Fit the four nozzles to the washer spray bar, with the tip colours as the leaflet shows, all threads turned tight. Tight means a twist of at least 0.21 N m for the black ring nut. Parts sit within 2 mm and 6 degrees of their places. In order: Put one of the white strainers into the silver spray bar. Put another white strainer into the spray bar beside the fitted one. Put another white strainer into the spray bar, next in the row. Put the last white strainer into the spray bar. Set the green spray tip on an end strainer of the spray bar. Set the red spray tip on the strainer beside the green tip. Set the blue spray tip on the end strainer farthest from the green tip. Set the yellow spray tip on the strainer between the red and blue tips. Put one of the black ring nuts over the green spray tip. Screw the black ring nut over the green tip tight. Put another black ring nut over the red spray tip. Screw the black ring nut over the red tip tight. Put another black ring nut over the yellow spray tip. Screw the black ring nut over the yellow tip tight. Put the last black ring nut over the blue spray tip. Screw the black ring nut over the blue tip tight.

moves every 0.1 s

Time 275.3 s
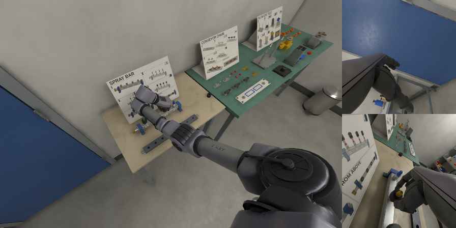C556 R489679379500600501595500533014t509526624i522566626m505545563r488543556l472540551e513626304 L375681206434572481566545439096t515512623i526395624m505394625r484394622l460398603e474648135 E447556

Rt500499500
R500501499500501500500i500499500
Rt501497500i500501500
Rt503493500i501505499m500499503r500499503l500499502
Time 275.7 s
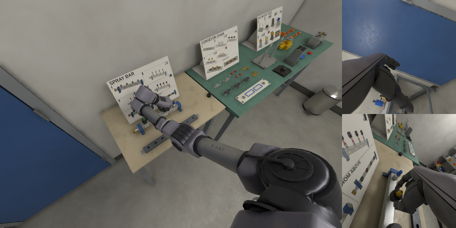C556 R489679379500600501595500532015t509525624i522567626m505545563r488543556l472540551e513626304 L375681206434572481566545439096t515512623i526395624m505394625r484394622l460398603e474648135 E447556

Rt504493500i501507499m500500506r500498506l501498505
Rt504496500m500500506r500497507l501498506
Ri500502500m500500506r500498506l500498505
Rt502501500m500500505r500499504l500499504
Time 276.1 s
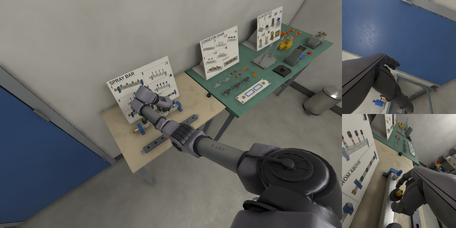C556 R489679379500600501595500532024t514519624i523574625m505544570r489540564l473538557e513626304 L375681206434572481566545439096t515512623i526395624m505394625r484394622l460398603e474648135 E447556

Rm500499504r500500503
Ri500499500m500500503
hold
hold
R500494500t500497500i500503500
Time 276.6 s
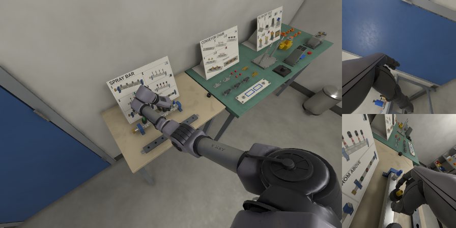C556 R489679379500600501595500532023t515520624i523573625m505544574r489540566l473538559e513626304 L375681206434572481566545439096t515512623i526395624m505394625r484394622l460398603e474648135 E447556

R501485501500499500500
R505473503500495500500
R512465506500491500500
R524469512500487500500
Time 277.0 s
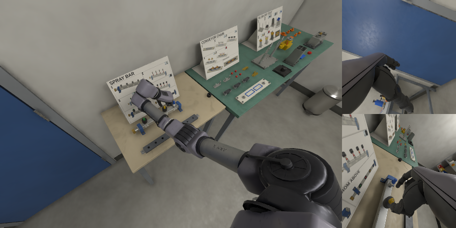C556 R492667381499600501591500540027t515517624i523575625m505544574r489540566l473538559e516628304 L375681206434573481566545439096t515512623i526395624m505394625r484394622l460398603e474648135 E447556

R536478518499484500500
R545493521499483499500
R547507522500483500500
R547515523500483500500
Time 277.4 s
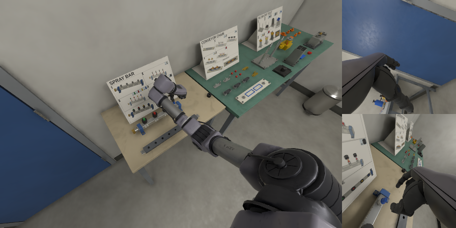C556 R511666390499600500578500562027t515517624i523576625m505544574r489540566l473538559e535635308 L375681206434573482566545439096t515512623i526395624m505394625r484394622l460398603e474648135 E447556

R546516523500483500500
R546516523500483500500
R547517523500483500500
R546517523501483500500
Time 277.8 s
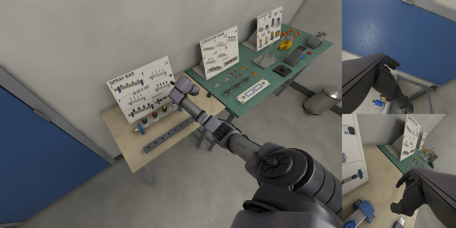C556 R531673400500600500560500580027t515517624i523576625m505544574r489540566l473538559e558636311 L375681206434573482566545439096t515512623i526395624m505394625r484394622l460398603e474648135 E447556

R546517523501483500500
R546517522500483501500
R547517523500483501500
R545516522500484500500
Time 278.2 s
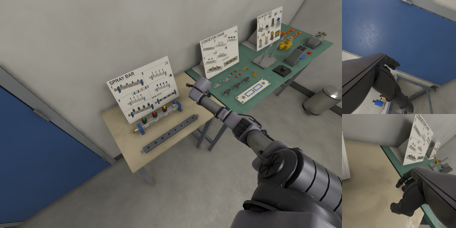C556 R551680410500600499538501593027t515517624i523576625m505544574r489540566l473538559e579629314 L375681206434573482566545439096t515512623i526395624m505394625r484394622l460398603e474648135 E447556

R543515521501484500500
R537513518501486501500
R531511515501489501500
R520508510500494500500
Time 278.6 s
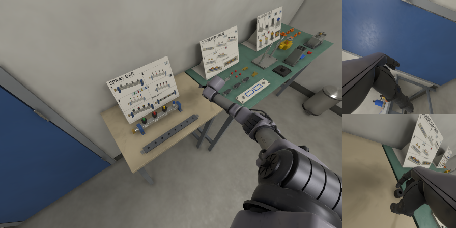C556 R565685417500600500519500598027t515517624i523576625m505544574r489540566l473538559e588623316 L375681206434573482566545439096t515512623i526395624m505394625r484394622l460398603e474648135 E447556

R512505505500497500500
R506502503
R503501501501499500500
hold
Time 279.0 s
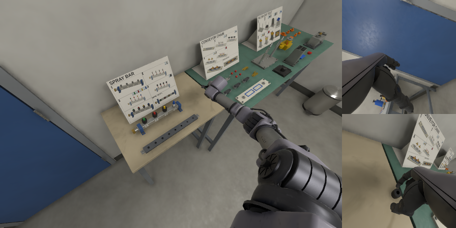C556 R567686418500600500517500599027t515517624i523576625m505544574r489540566l473538559e589622316 L375681206434572481566545439096t515512623i526395624m505394625r484394622l460398603e474648135 E447556

R500501500500500500500
hold
hold
hold
R502502502
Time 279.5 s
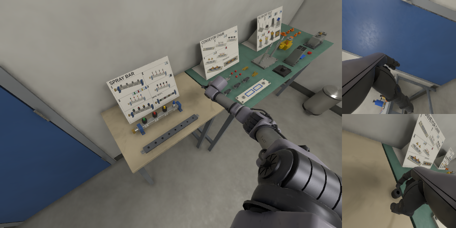C556 R568686418500600500517500599027t515517624i523576625m505544574r489540566l473538559e589622316 L375681206434572481566545439096t515512623i526395624m505394625r484394622l460398603e474648135 E447556

R504505505
R508510510
R510515512
R508516510
